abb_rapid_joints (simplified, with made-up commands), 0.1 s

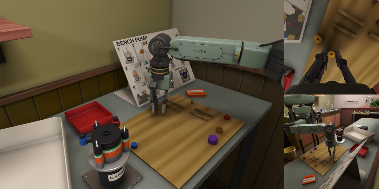R joints 38 94 -88 87 -86 92 -87, 790 61 825, 0 0 -100, -69 -73 0, 21. Torso joints 610. Base. Camera 200 349 1237, 83 -31 -47, -36 -93 -2
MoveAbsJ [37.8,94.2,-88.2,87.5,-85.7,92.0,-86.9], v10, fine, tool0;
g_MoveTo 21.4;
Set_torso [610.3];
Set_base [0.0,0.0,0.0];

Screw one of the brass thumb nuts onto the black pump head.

MoveAbsJ [36.6,96.9,-85.4,88.9,-83.1,94.7,-93.7], v300, fine, tool0;
g_MoveTo 12.9;
